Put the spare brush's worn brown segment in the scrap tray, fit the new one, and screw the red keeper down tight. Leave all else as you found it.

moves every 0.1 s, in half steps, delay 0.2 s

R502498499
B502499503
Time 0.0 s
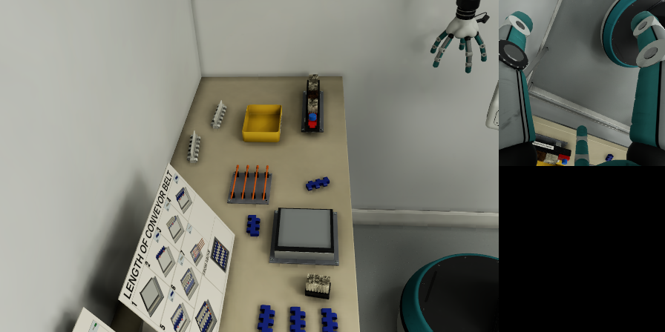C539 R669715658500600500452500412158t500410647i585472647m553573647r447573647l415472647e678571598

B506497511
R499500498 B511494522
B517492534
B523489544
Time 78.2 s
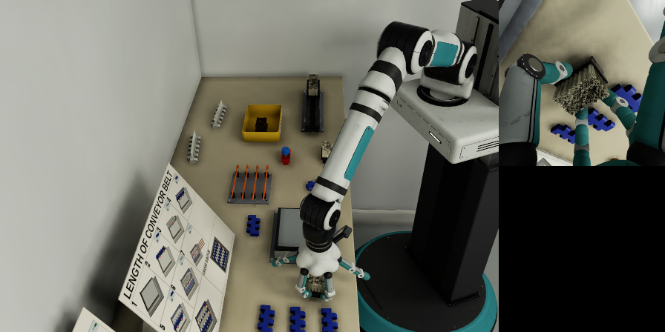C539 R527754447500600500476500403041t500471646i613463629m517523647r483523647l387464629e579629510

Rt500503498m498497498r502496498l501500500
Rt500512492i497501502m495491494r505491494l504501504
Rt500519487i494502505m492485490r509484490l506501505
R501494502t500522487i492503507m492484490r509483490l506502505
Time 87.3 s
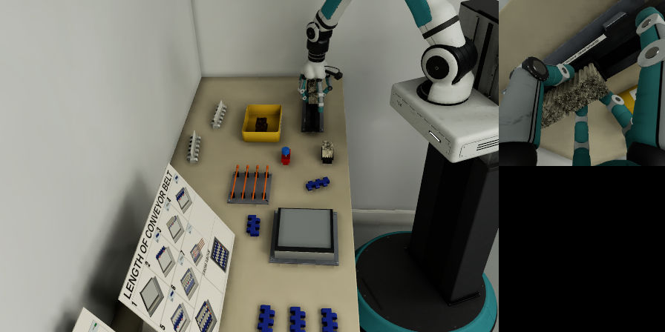C539 R543744653492600497401492509037t500471647i589471645m516520647r485520647l411471645e591601610

R501472497502500496500t500490500i513495492m507511499r492512499l487496493
R502452484503500491500t500491500i514495491l487496492
R501442468504500488500t500495500i513496491l487496491
R503460433503500491500t500499500i511496491r499502500l489497491
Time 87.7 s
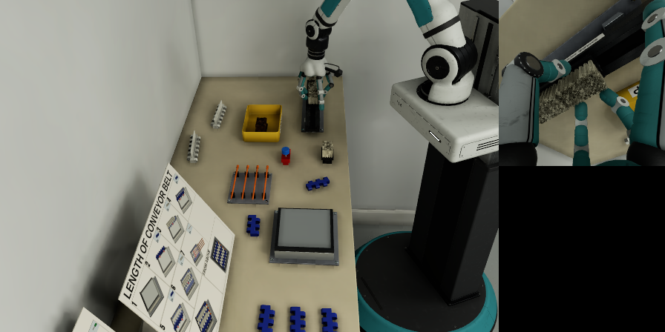C539 R543739652495600499401495509058t500462646i600467639m522529646r478529646l400467639e593598606

R506486405i509497493l491498493
R508498389499502498500l494498495
R506500387
R508502389i501500499
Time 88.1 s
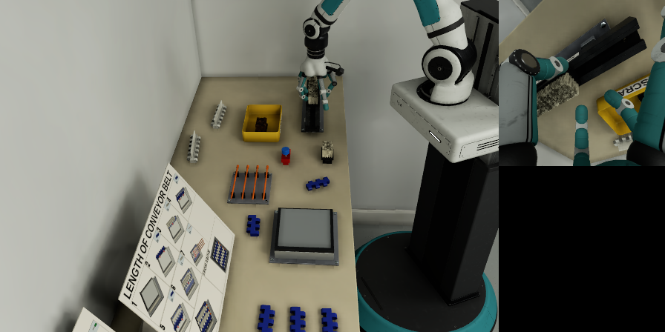C539 R544734634500600501400500510062t500461646i612464630m523532646r477531646l389464631e596592595

R508502389
R508502389498502501500
R508502389
R508502389
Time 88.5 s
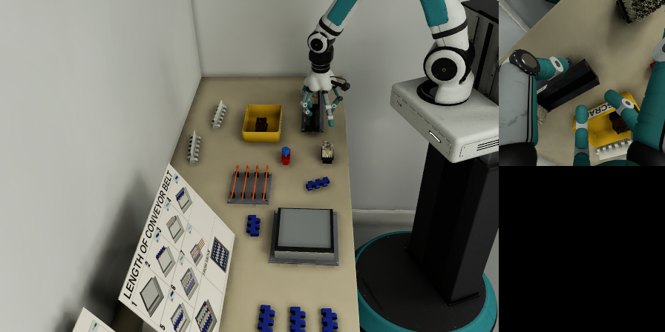C539 R546735611500600501401500510062t500461646i612464629m523532646r477531646l388463629e599588585

R507504392
R506520412
R503536436
R501540466498502501500
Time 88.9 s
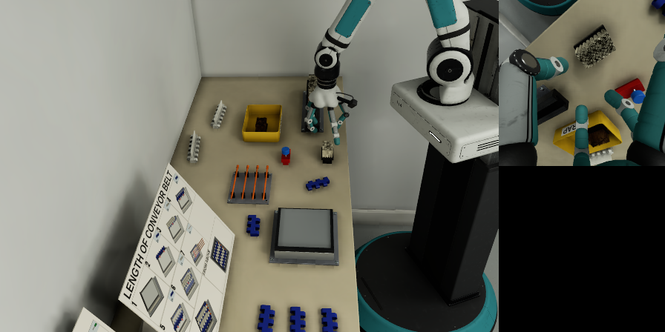C539 R548737588499600501401499511062t500461646i613464629m524532646r477531646l388463629e600587577

R501532490
R501518502
hold
R501498502500500500500
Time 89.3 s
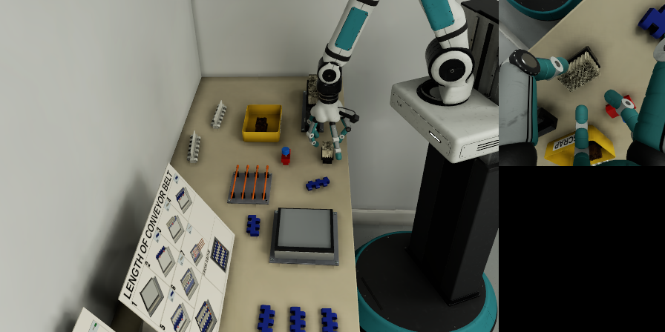C539 R548743584499600500401499512062t500461646i613464629m524532646r477531646l388463629e593590576

hold
hold
R501510502
R502522503
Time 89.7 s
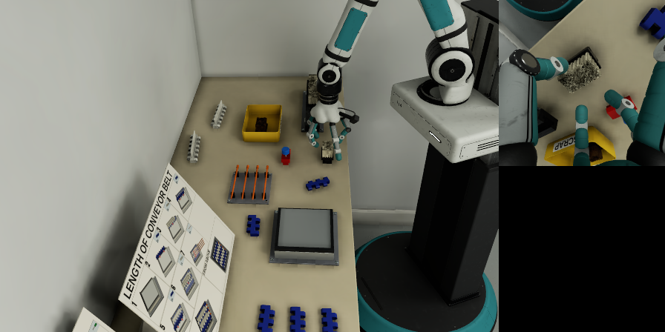C539 R548743584499600500401499512062t500461646i613464629m524532646r477531646l388463629e593590576

R502534503499502498500
R501540502
R503536501
R503528501
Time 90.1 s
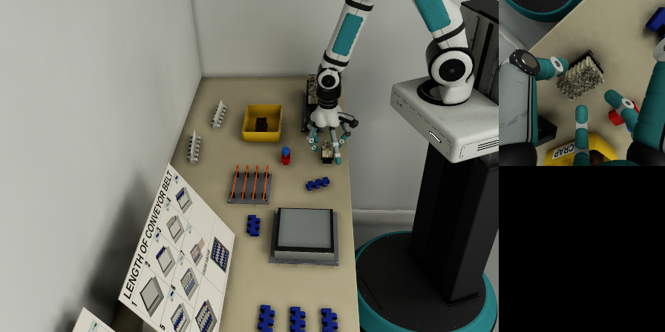C539 R548750584500600500401500513062t500461646i613464629m524532646r477531646l388463629e586593578

R503514501
hold
hold
Rt500501500m499500500
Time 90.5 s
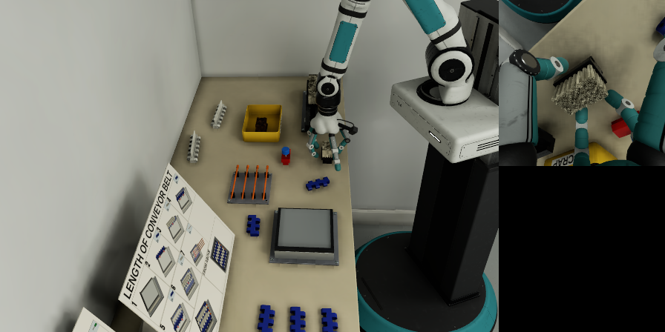C539 R548754584500600500401500513062t500461646i613464629m523532646r477531646l388463629e582596578

Rt500505500m497497500r503497500
Rt500508500m495494500r505494500
Rt500510500m494492500r506492500
Rt500511500m494491500r506491500
Rt500511500m494491500r507491500
Rt500510500m493491500r507491500
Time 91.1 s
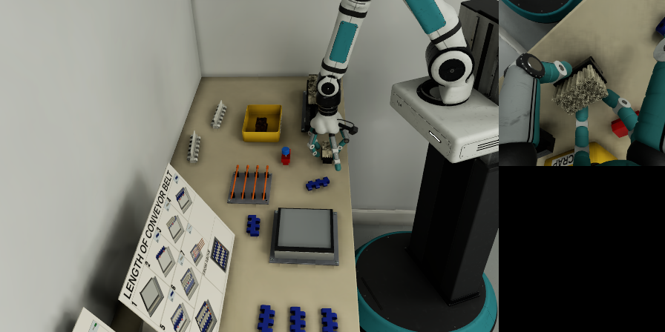C539 R548754584500600500401500513046t500470646i613464629m519526646r482525646l388463629e582596578

Rt500503498m499498499r501498499
Rt500511493i496501504m496493495r503492495l504502504
Rt500519488i494502505m493487491r507486491l506502505
R500498500t500521488i494502505m492485491r508484491l506502505
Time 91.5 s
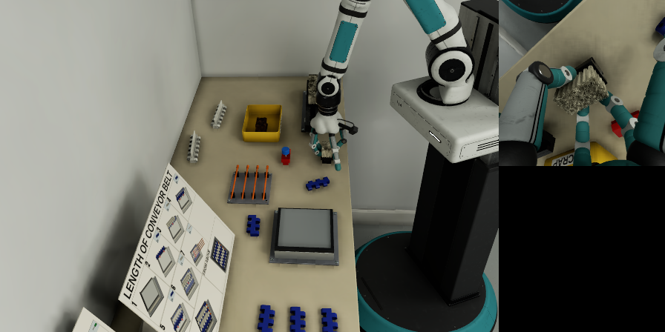C539 R548754584500600500401500513035t500475647i613464629m514522647r486522647l388463629e582596578

R500488500i494502505m493483492r508483491l506502505
R499474503i494502505m495482492r506482491l506502505
R497456509t500520489i494502505m497484493r505482491l506502505
R488446522i494502504r504482491l506502504
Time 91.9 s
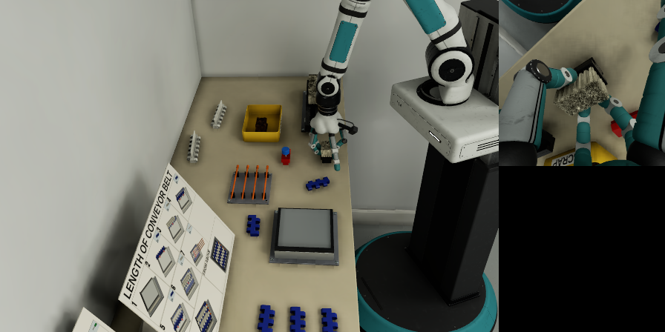C539 R548753584500600500401500513032t500477646i606466635m511521645r488522646l394466635e585594578

R472460548500498500500i494502504m498483493r504481491l506502504
R459482571r503481491l506502504
R459498578500498500500i495502503m499483493l506502503
R467502573
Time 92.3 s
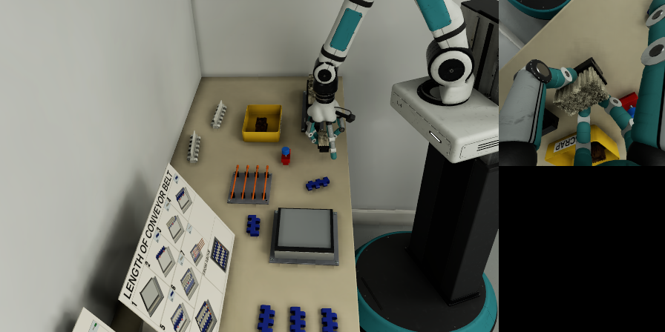C539 R544744591500600500401500512032t500476646i599468640m511521645r488521646l402468641e589592581

R482504553r502480490
R496504534i497501501m500483493r501480491l504501502
R501502516
Ri497501501m501483493r501480491
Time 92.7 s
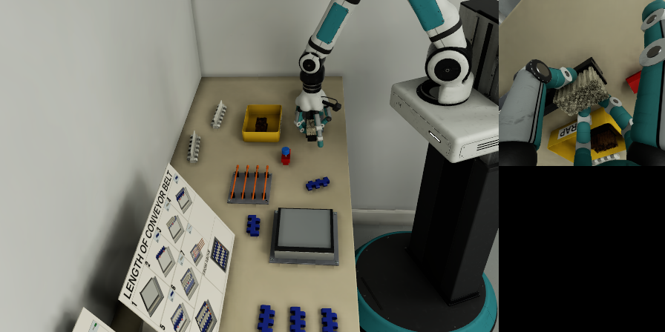C539 R537745605500600500401500511032t500476646i595470643m511521645r488521646l407470643e586595587

Ri496501502r500480491l502501501
hold
Rm502483493r499480491
R504498499499498503500
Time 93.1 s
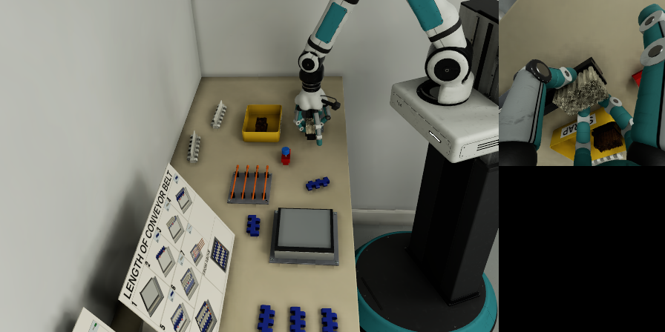C539 R537745606500600500401500511032t500476646i590471645m512520645r488521646l410471645e586595587

R506498501502496506500
R507496503501496509500
R508496504500496507500m502483494
R506498506
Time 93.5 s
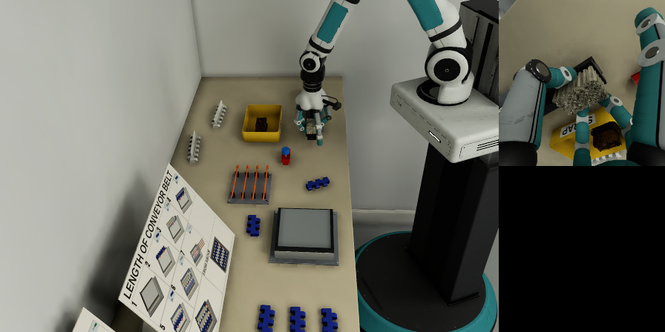C539 R538745606497600501400497509032t500475646i589471645m513520645r486520646l411471645e588594587

R503498508
R502498511
R502498511m502484494r499482492
R503498508
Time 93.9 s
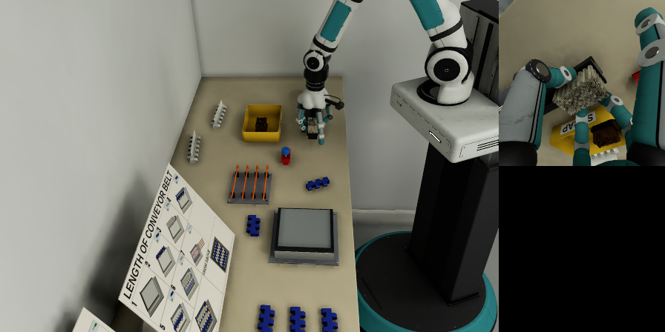C539 R538745607495600500400495508032t500475646i589471645m514519645r486519645l411471645e588594588

R502498506
hold
hold
R503498501
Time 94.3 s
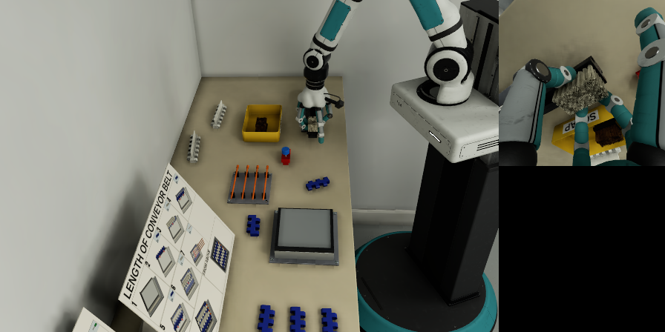C539 R539745609495600500400495508032t500475647i589471645m514519645r486519645l411471645e588594588

R503498501501500502500
hold
hold
R502498511
R506498523
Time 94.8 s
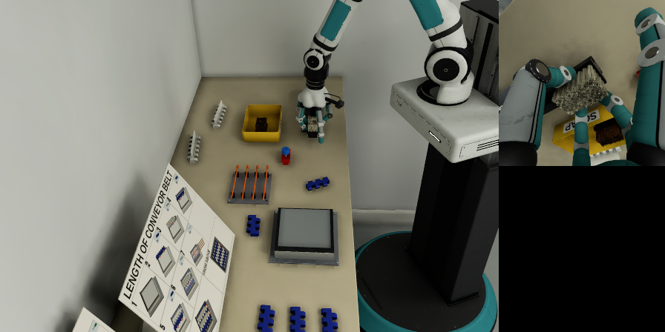C539 R539745609494600500400494508032t500475647i589471645m514519645r485518645l411471645e588594588

R508498540t500523487m503484494r499483493
R509498557
R510498565
R511498567
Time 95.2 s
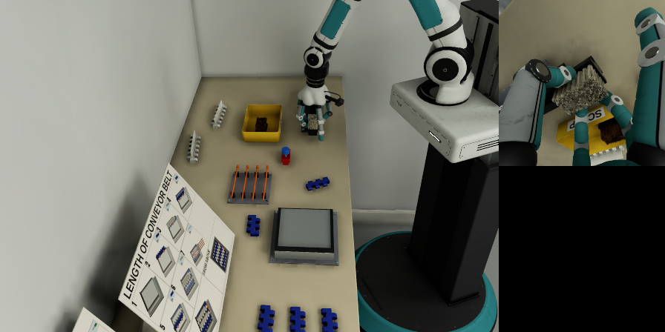C539 R539745615494600500400494508032t500475647i589471645m514519645r486519645l411471645e589595592

R511498567500500500500
R512498564
R508498552
R508500538
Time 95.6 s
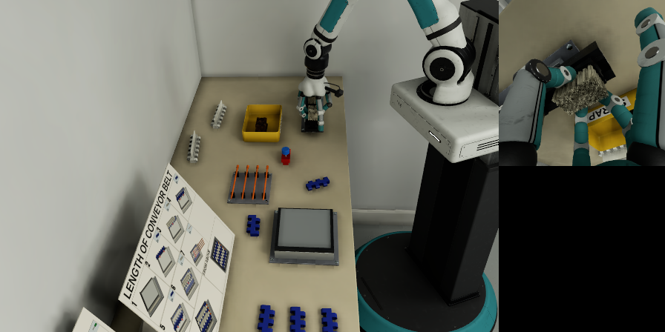C539 R541745630494600500401494508032t500475647i589471645m515519645r485518645l411471645e589597599

R507500524
R506498516
hold
hold
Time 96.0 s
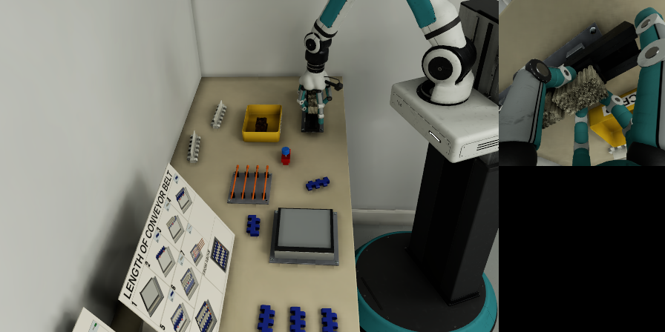C539 R542745637494600500401494508033t500475646i589471645m515519646r485518645l411471645e590598602

hold
R503500501t500512494m499493497r501493497
Rt500501500m500499500r500499500
Rt500499500m501500500r499500500
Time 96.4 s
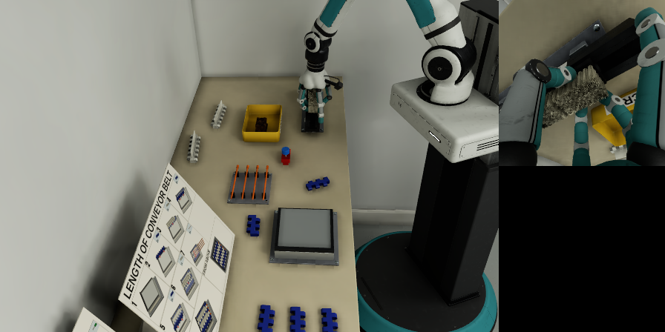C539 R542745638494600500401494508033t500475646i589471645m515519646r485519645l411471645e590598602

R502498499t500499500m501500500r499500500
Rt500499500
Rm501500500r499500500
R502488499501498497500t500495499i502499499m503503499r496503499l498499499
R501474497t500491499i512496493m506507500r493507500l488496493
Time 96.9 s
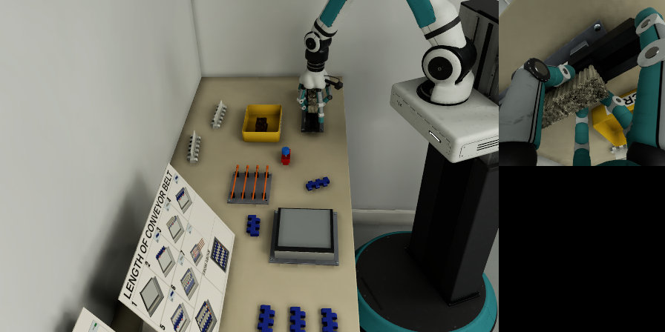C539 R542745638494600500401494508037t500473647i589471645m516522646r485521646l411471645e590598602

R497452492500500493500t500493499i518494489m506507500r494508500l487496492
R492442481499502491500t500496500i518494488m503504501r497505501l485495490
R476456453i512496491r500502501l488496492
R460482426501502497500i508498494l491497493
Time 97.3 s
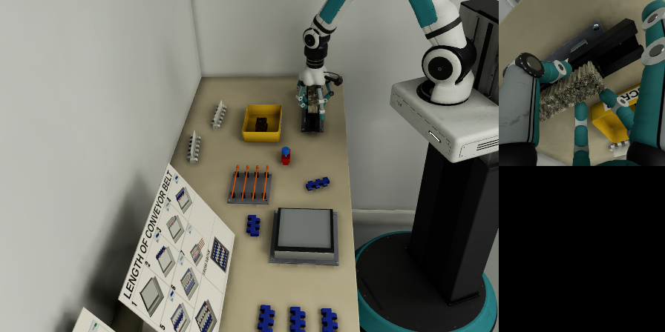C539 R541738637498600500400498508053t500465646i602467638m521528646r479527646l401468639e593594598

R452498410i505498496l493498494
R451500405i503499497
R452500407498502501500
R452502407i501500499
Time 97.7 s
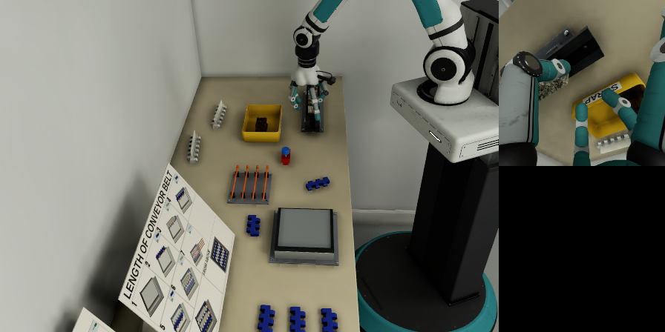C539 R533734621500600501400500509054t500464646i612464630m521528647r479528647l389464631e590593589

R452502407i504499496
R450502408i504499496
R452504410498502501500
R457512418
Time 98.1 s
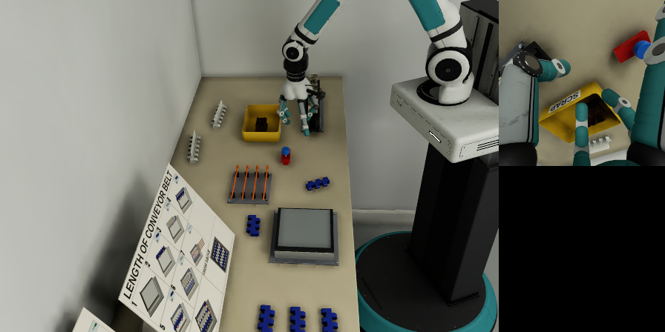C539 R523735601500600501400500510054t500464646i611464631m521528647r479528647l388464629e585594582

R469530443i502499498
R487548473
R497546492
R502532499i503499497
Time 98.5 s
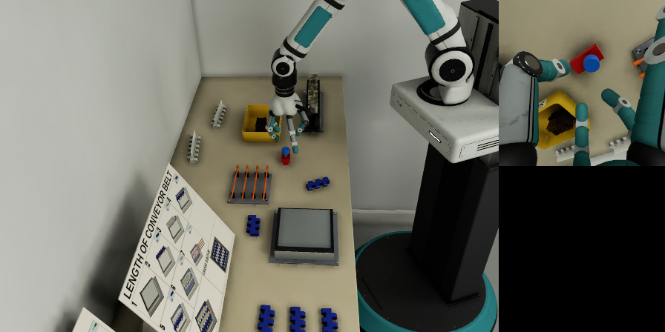C539 R515740586500600500401500511054t500464646i610464632m521528647r479528647l388464629e577599577

R503514501
R503504501
hold
hold
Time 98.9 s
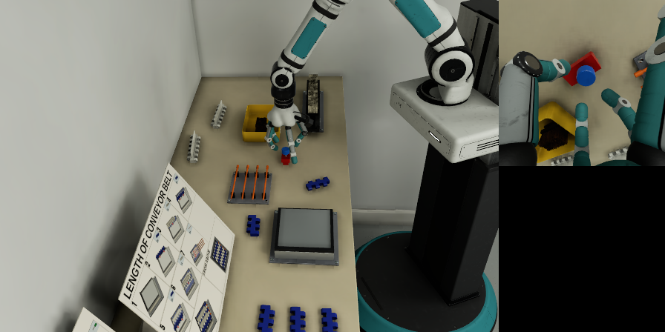C539 R514746585500600500401500511054t500464646i611464631m521528647r479528647l388464629e574601577

R501510502
R501524502
R503536501500502500500
R503542501
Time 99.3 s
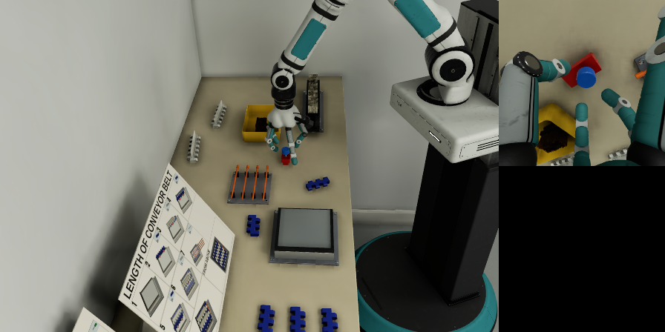C539 R514748585500600500401500511054t500464646i611464631m521528647r479528647l388464629e573602578

R501538502
R501528502
R503514501
hold
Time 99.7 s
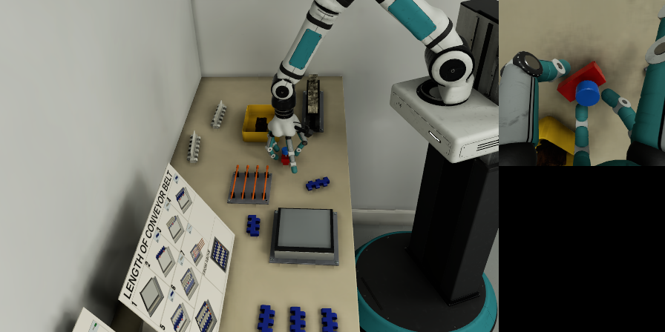C539 R514757585500600500401500512054t500464646i611464631m521528647r479528647l388464629e568607578

hold
Rt500501500i502499498m499499500r501499500
Rt500504500m497496500r503496500
Rt500508500m495493500r505493500
Rt500510500i501500499m493491500r507491500
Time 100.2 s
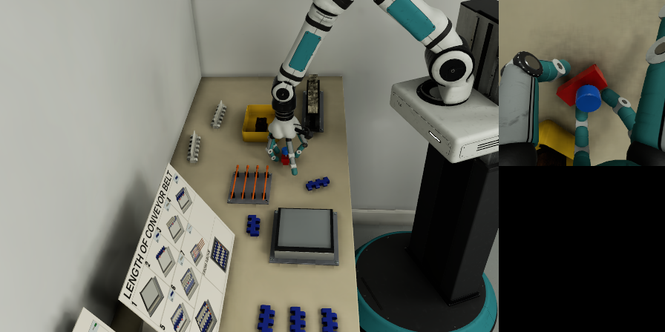C539 R515757585500600500401500512052t500466646i612463630m520527647r480527647l388464629e567607578

Rt500511500m493491500r507490500
Rt500511500m493491500r507491500
Rt500502500m498498499r502498499
Rt500506496i499500500m496495496r504495496l503501503
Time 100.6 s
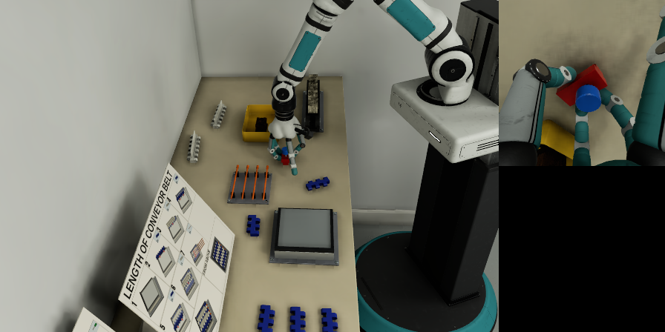C539 R515757585500600500401500512029t500477647i611464631m513518647r487518648l388464629e567607578

Rt500512492i497501503m494490493r506490493l505502505
R500500500t500515491i494502505m493489493r507489493l506502505
R500496500t500515492i494502505m494489494r506489494l506502505
R503486501i494502504l506502505
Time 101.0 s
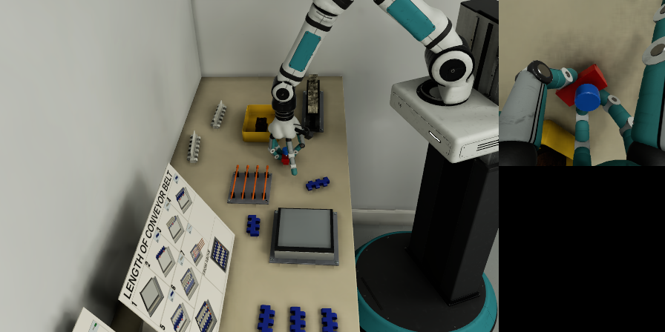C539 R514757585500600500401500512026t500478645i607465634m511517646r489517646l392465633e567607578

R503470501i495502504r505488494l506502505
R501450502i496501503l506502504
R503432501i495502503l506502504
R504422502i498500501
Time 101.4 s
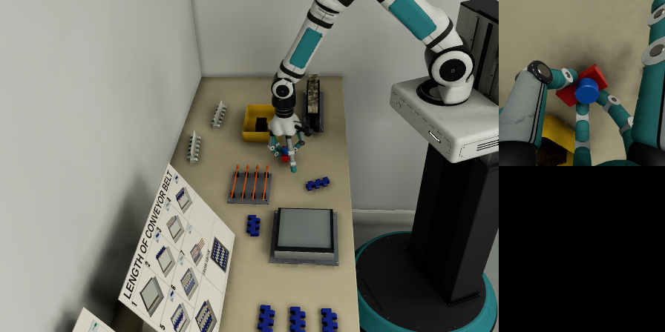C539 R514751585500600500401500512026t500478645i601467639m511517646r489517646l399467639e571604578

R507420507m495488494l505502503
R519428525502500503500i497501501
R534438547502500506500
R553462568501500509500i496502502m496488494r504488494l503501502
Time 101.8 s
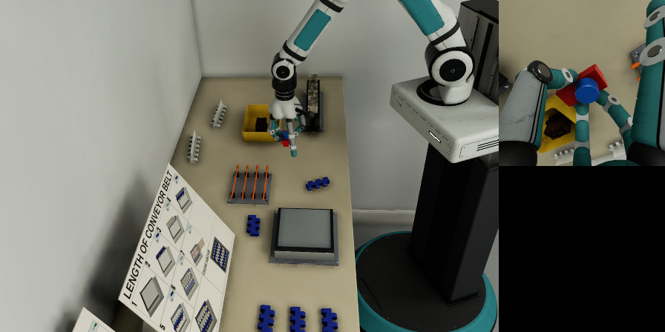C539 R516735588498600501401498512025t500478645i598468641m511517646r489517646l404469642e583595577

R563484583501500512500i495502503l503501501
R567498590502500513500
R567500590502500513500
R566500588503500512500t500515492i498501501l503501501
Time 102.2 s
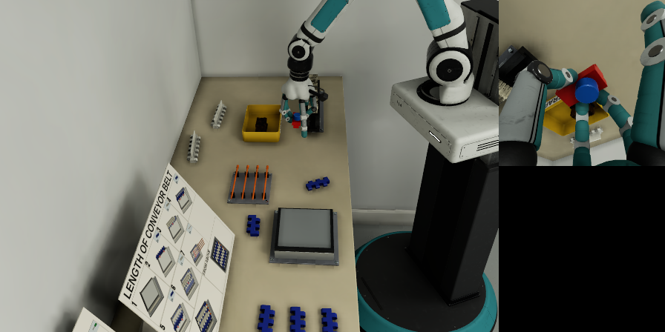C539 R528731604490600501401490511025t500478646i592470644m511517646r489517646l408471644e595590582

R563506583503500512500
R546524558503500508500
R527540533502500503500
R509540513
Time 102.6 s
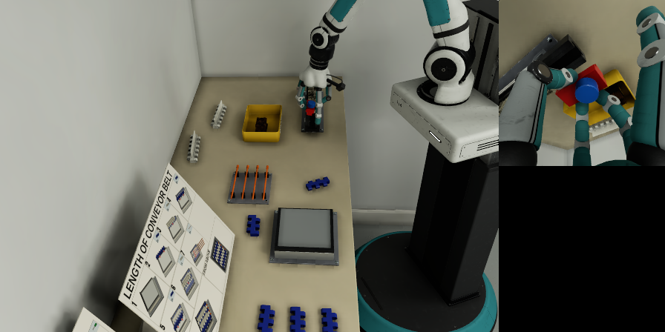C539 R540733621481598502402481511025t500478646i590471645m511517646r489517646l411471645e601588588

R502532503i499500500m497488494r503487494
R500516500
R502504499
hold
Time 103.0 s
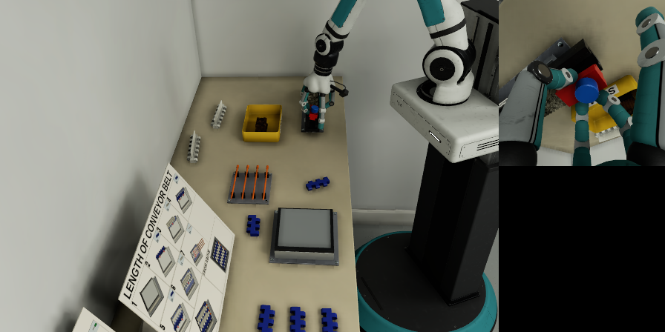C539 R541740623481598502402481511025t500478646i589471645m512516645r488516646l411471645e596591592

hold
hold
R500514500500498500500
R498526501499496503500m498488495
R498524501
